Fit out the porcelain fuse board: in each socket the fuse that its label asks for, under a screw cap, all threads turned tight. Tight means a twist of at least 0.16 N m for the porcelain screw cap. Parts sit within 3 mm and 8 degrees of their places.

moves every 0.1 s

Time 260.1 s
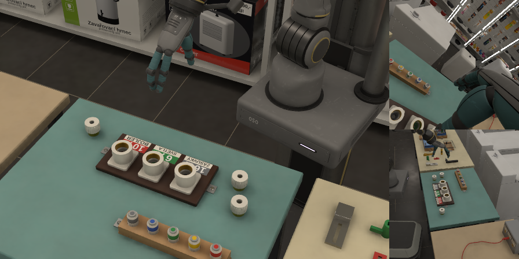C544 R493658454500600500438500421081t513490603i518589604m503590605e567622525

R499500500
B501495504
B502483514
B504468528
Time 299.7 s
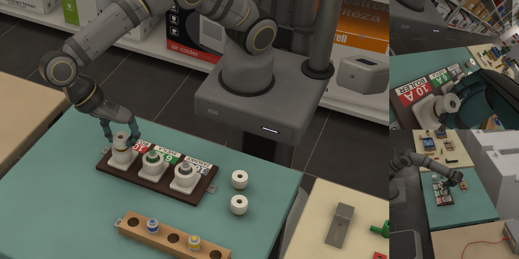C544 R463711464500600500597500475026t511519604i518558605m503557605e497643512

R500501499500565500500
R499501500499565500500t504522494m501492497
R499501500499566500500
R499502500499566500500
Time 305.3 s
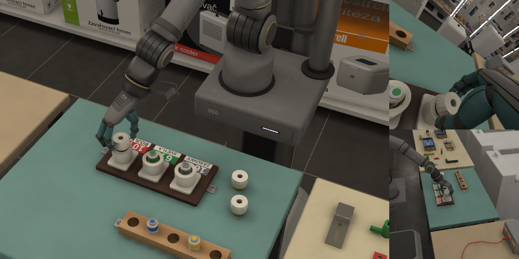C544 R463712464500600500421500438042t513512605i518566606m504567605e529624529

R499499500500471500500
R499499499500471500500
R500500499500470500500
R500500499500462500500
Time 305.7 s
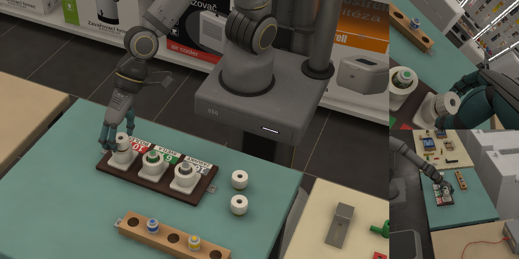C544 R463712465500600501447501415042t513512605i518566606m504567605e527624529

R500499499499451500500
R499499498499441500500
R499499499498435500500
R499500500499432500500
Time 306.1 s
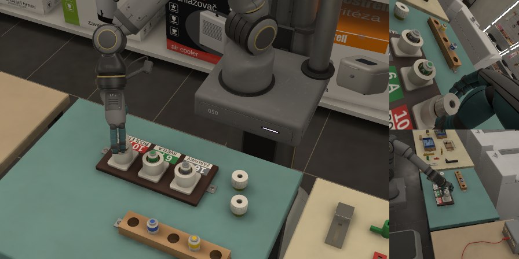C544 R462712464500600500513500401042t513512605i518566606m504567605e518627525

R500500501499431500500
R500500500500431500500
R500500501500432499500
R500500501500432499500
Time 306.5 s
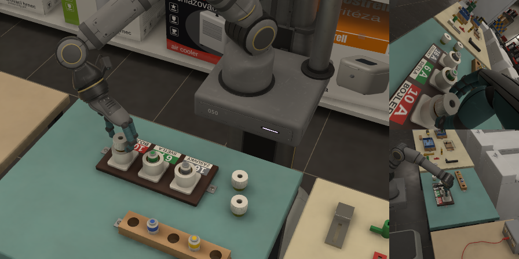C544 R462712464500600500582500443043t513512605i518566606m504567605e503636517

R500500501500432499500
R500500500500436500500
R500500500501444500500
R500500500501456500500
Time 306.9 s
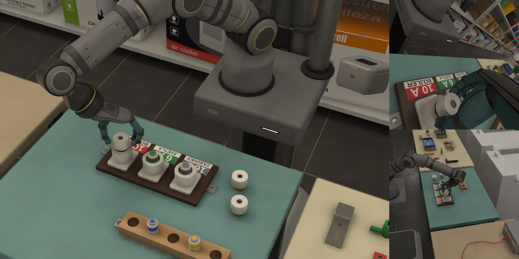C544 R462712465500600500599500514043t513512605i518566606m504567605e495647508

R500499500500469500500
R500499500500481500500
hold
hold
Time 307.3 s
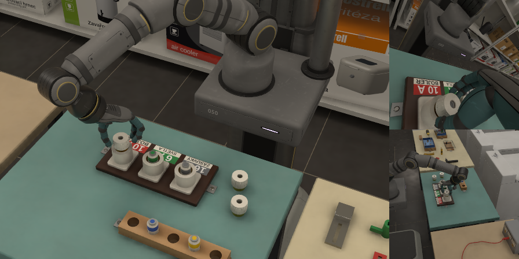C544 R462712465500600500593500536043t513512605i518566606m504567605e495650504

hold
Rt500502500i500499500m500499500
Rt500507500i500495500m500495500
Rt500506500
Rt500505500i500494500m500495500
Rt500504500i500494500m500495500
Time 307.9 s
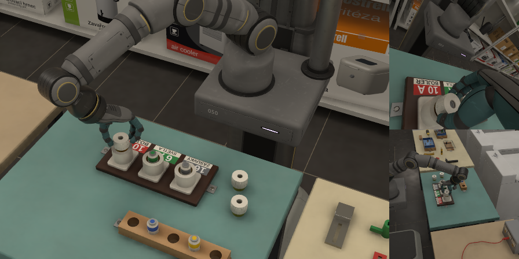C544 R462712465500600500593500536032t513517605i518561606m504562605e495650504

Rt500499500i500494500m500495500
Ri500499500m500495500
Rt500503499i500497499m500499499
Rt500513498i500492498m500498499
Rt501520495i499487496m500494497
Rt502523493i499484495m500492497
R500500500500504500500t502521494
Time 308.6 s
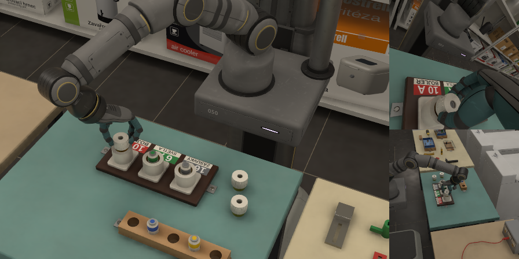C544 R462712465500600500593500536026t513519604i518558605m503559605e495650504

R500500499500511500500
R500500499500523500500t501521494
R500500499500535500500
R500500499500547500500
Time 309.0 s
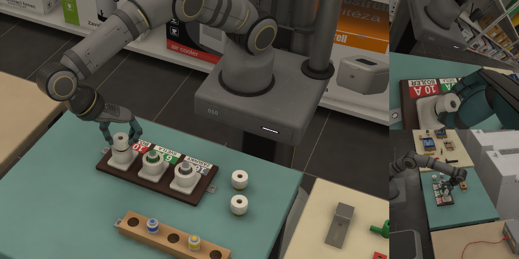C544 R462712465500600500599500514026t513519604i518558605m503558605e495648507

R500500499500556500500
R500500499500562500500
R500500499499564500500
R499500499499564500500
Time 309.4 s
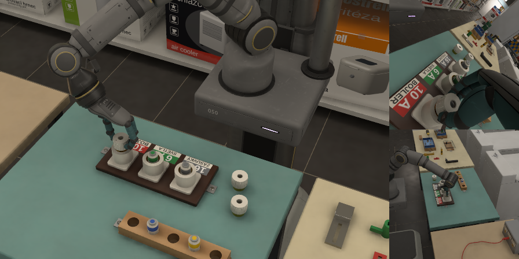C544 R463712464500600500584500446026t513519604i518558605m503558605e500639516

R499500499500564500500
R499500499500565500500
R499500499500565500500
R499500500500565500500
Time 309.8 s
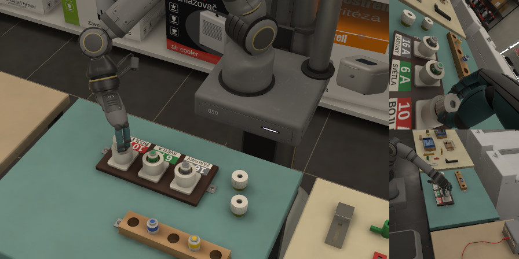C544 R463712464500600500532500405026t513519604i518558605m503558605e513629524

R499500500500564500500
R498500500500557500500
R498500500500545501500
R498500501500535501500
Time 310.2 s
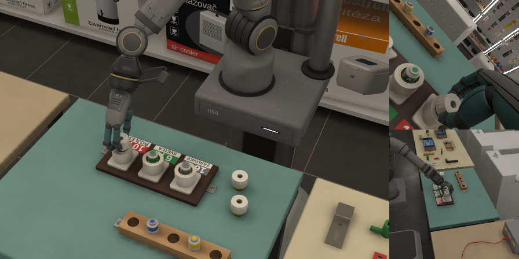C544 R463712464501600500460500408026t512519604i518558605m503559605e525624528

R498500501500529501500
R499500501500528500500
R499500501500527500500
R499500500501527500500
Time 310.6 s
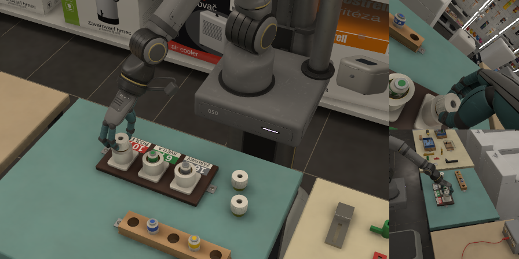C544 R463712464500600500427500432026t512520604i518558605m503559605e529624529

R499500500501527500500
R498500501501528501500
R498500501501532501500t504521494m501491498
R498500501501544501500
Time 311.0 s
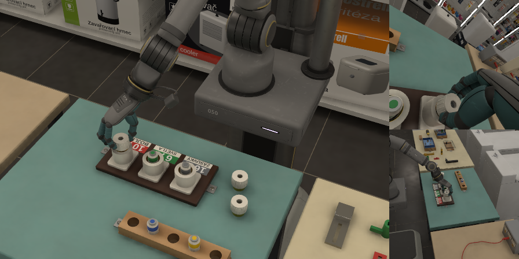C544 R463712464501600499408500460026t511520604i518558605m503559605e530624527

R498500501501555501500
R498500501502563501500
R498500501502565501500
R499500501502565500500
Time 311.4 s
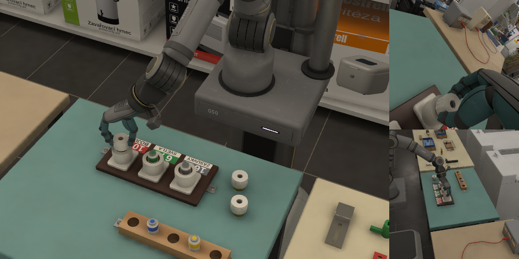C544 R462712464500600499404501528026t513519604i518558605m504559605e527627516

R499500501501565500500
R500500501501565500500
R500500501501565501500
R500500501500564500500
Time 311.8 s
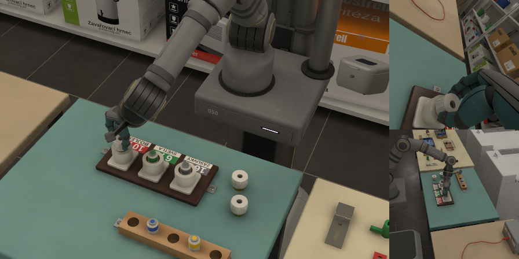C544 R462712464500600500452500588026t513519605i518558605m504558605e522636500

R500500501500562500500
R500500500500556500500
R500500500501547500500
R500500500500534500500
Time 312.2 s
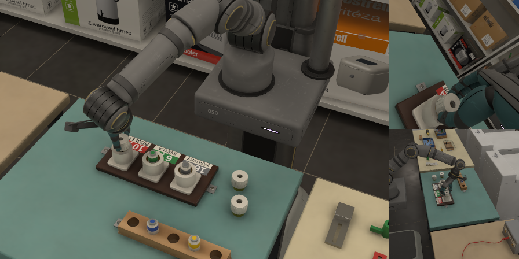C544 R462713464500600500519500598026t513519605i518558605m504559605e513647492

R500500500500522500500
R500500500500511500500
hold
hold
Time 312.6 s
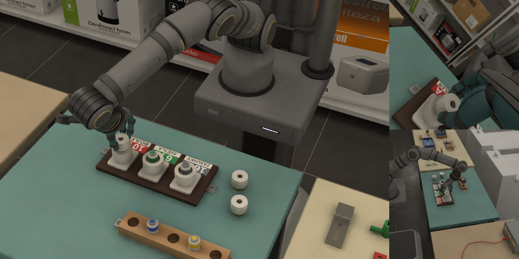C544 R462713464500600500538500593026t513519605i518558605m504558605e510650492

hold
Rt502513497i499491498m500495499
R500500500500499500500t500502500i500498500m500499500
R500500500500497500500t500499500i500501500m500501500
R500500500500493500500t500499500i500501500m500502500
R500500499500485500500t500499500i500502500m500502500
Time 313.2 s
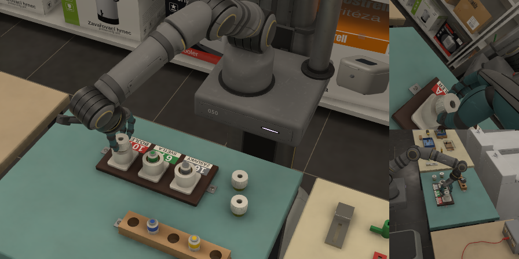C544 R462713464500600500535500594030t513517605i518560606m504560606e511649492

R500500500500477500500t500498500i500502500m500503500
R500500500500465500500t500493500i500507500m500507500
R500499500500455500500m500505500
R500499500500445500500t499496500
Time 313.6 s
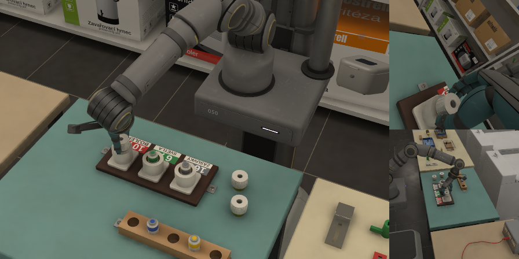C544 R462713464500600500499500600041t513512605i518565606m504566606e516644494

R500499500500438500500t499500500i500501500
R500499500500434500500
R500499499500432500500
R500500499500432500500
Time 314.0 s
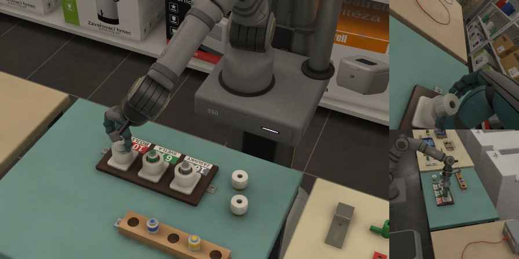C544 R462712464500600500429500571042t512512605i518566606m504566606e525633505

R500500500500432500500
R501500500500432500500
R501500500500433500500
R501500500500444500500
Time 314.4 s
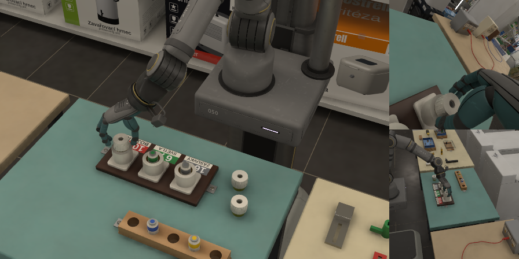C544 R462713464500600500400500497042t512512605i518566606m504566606e529625521

R500500500500455500500
R500500499499464500500
R499500499499468500500
R499500500500470500500
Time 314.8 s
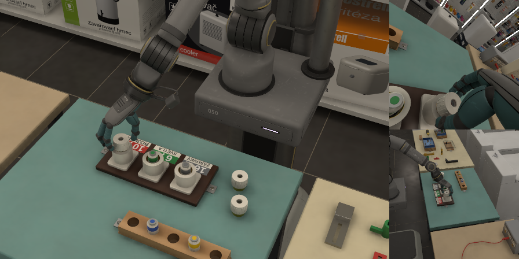C544 R463713464500600500414500449042t512512605i518566606m504566606e530624528

R498499500500471500500
R499499500500472500500
R499499499500472500500
R500499499500471500500
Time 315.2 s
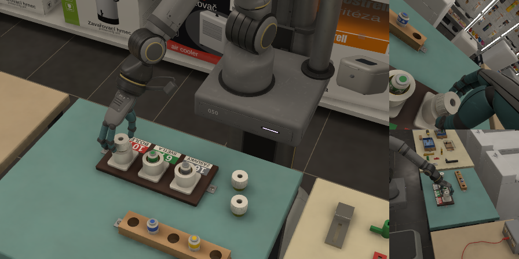C544 R462713465500600501435501424042t512512605i518566606m504566606e528624529

R500500499500463500500
R500500499499452500500
R499499499499442500500e465509491
R499499499498435500500
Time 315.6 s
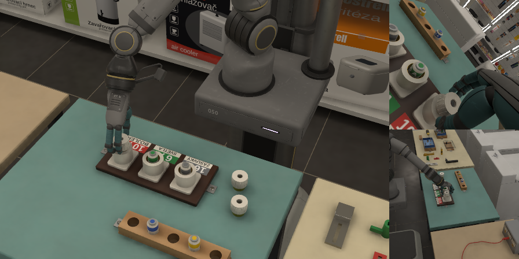C544 R463713464500600501472501404042t512512605i518566606m504566606e521626526

R499499500499432500500
R500500500499431500500
R500501501500432500500
R500501501500432499500
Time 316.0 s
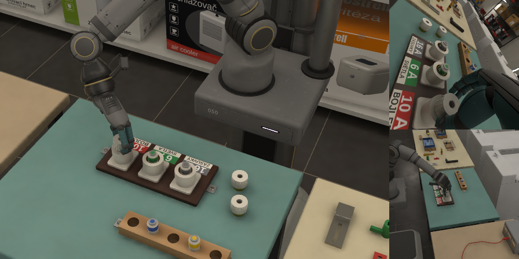C544 R463712464499600500559500419042t512512605i518566606m504566606e505633521

R499500501501432499500
R499500500501432499500
R500500500500436500500
R500500500500443500500
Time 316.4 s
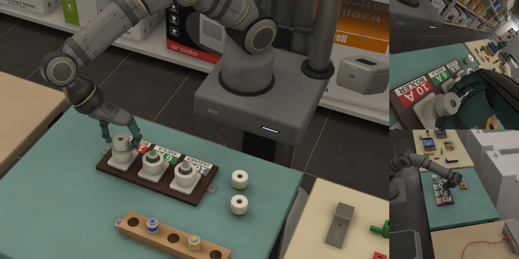C544 R462713464500600500598500478042t512512605i518566606m504566606e494645512

R500499500500455500500
R500499500500467500500
R500499500500480500500
R500499500500490500500
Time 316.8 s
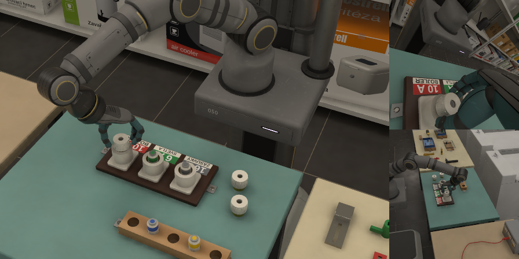C544 R462713464500600500595500531042t512512605i518566606m504566606e493650506

R500500500
hold
hold
hold
Rt500505500i500495500m500494500
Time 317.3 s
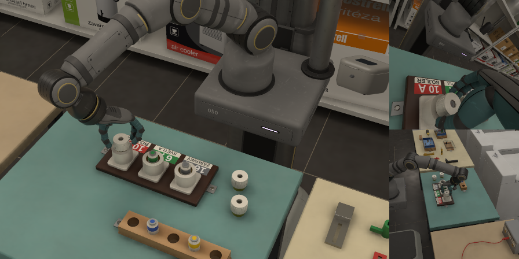C544 R462713464500600500593500536041t512512605i518566606m504566606e493651506

hold
Rt500506500i500494500m500494500
Rt500506500i500493500m500494500
Rt500505500i500494500m500494500
Rt500502499i500498499m500498499
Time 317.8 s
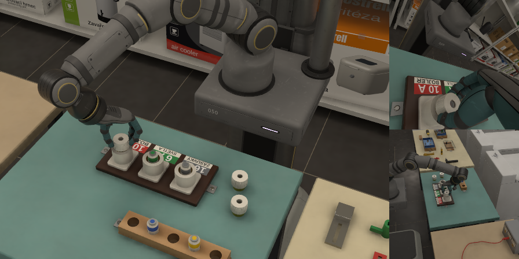C544 R462713464500600500593500536029t512517605i518559606m504559606e493651506

Rt501510498i499493498m500497498
Rt502518495i499488496m500494497
Rt502523493i499485496m500492497
hold
R500499500500504500500m500492497
R500499500500510500500i499484495
R500499500500521500500
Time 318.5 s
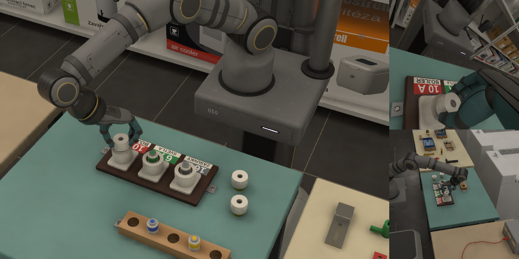C544 R462713464500600500594500533026t512520604i518559605m503558605e493650506

R500499500500534500500
R500499500500546500500
R500499500500555500500
R500499500500561500500
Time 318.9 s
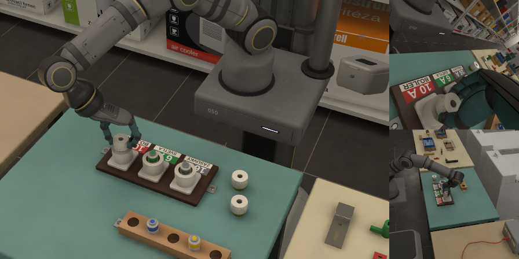C544 R462713464500600500599500484026t512519604i518559605m503558605e494645513

R500499500500564500500
R500499499500565500500
R500499499500564500500
R500499499500564500500
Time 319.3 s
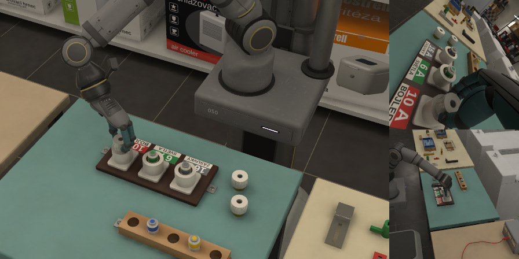C544 R463713464500600500559500419026t512519604i518558605m503558605e504633522

R500499500500564500500
R499499500500564500500
R499500500500564500500
R499500500500558501500
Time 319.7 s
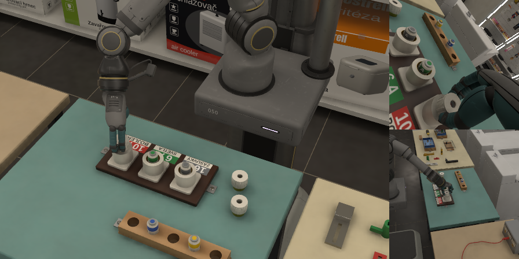C544 R463713464501600501486501401026t512519604i518558605m503558605e519626527

R499499501500547501500
R499499500500536501500
R499499500500530500500
R499499500500528500500
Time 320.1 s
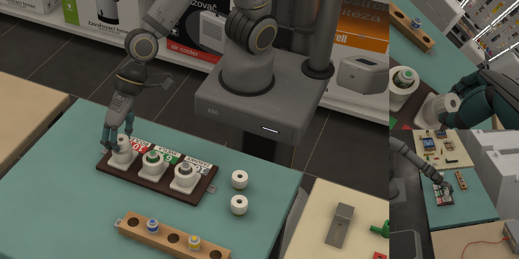C544 R463713464500600500440500420026t512519604i518559605m503558605e527624529

R499500500500527500500
R500499500500527501500
R500499500501527501500
R499499500501527501500
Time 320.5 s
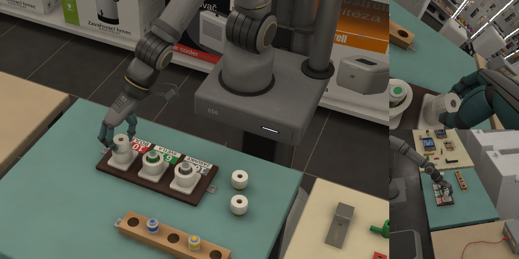C544 R463713464501600499417500444026t511520604i518559605m503559605e529624528

R499499500501532501500e504502487
R498499501501544501500
R498499500502555501500
R498499501502562501500
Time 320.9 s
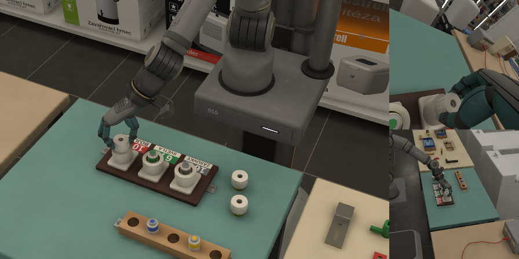C544 R462713464501600499401501488026t511520604i518559605m503558605e530625522

R498499501502565501500
R499499501501565501500
R499499501501565501500
R499499501500564500500
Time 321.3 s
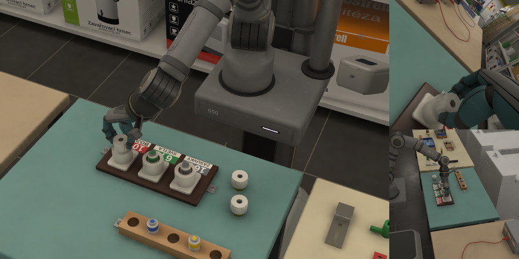C544 R462713464500600500421500562026t512519604i518558605m503558605e528631506

R499499501500563500500
R500499501500559500500
R500499501501553500500t506522493i499486496m500493498
R501499501501546499500
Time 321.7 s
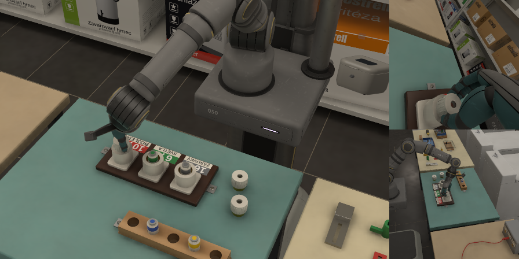C544 R462713464499600500481500598026t507519604i518557605m503559605e521642493

R501499501500540499500t510523494m500492498
R501499501500534500500
R501499500500528500500
R501499500500522500500t511522493m501491497
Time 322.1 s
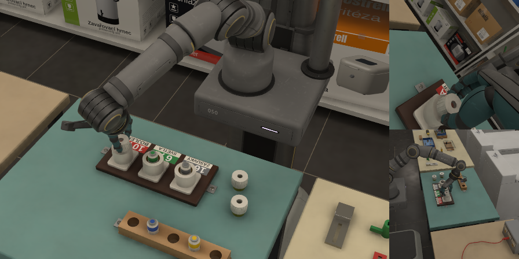C544 R462713464500600500524500597025t507520604i519557605m503559606e514649490

R502499500500516499500
R502499500
Rt513522493
R501499500499502500500
